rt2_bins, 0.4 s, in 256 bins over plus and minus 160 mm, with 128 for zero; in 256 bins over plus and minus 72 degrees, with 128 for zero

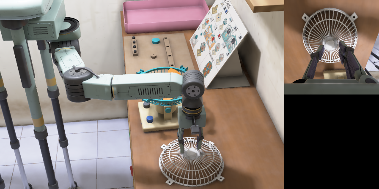R 689 -399 84, 0 0 -100, -100 -7 0, 44. Base. Camera 578 -1473 1084, -3 81 -59, 100 2 -3

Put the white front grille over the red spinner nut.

0 129 127 127 128 128 128 161 128 128 128
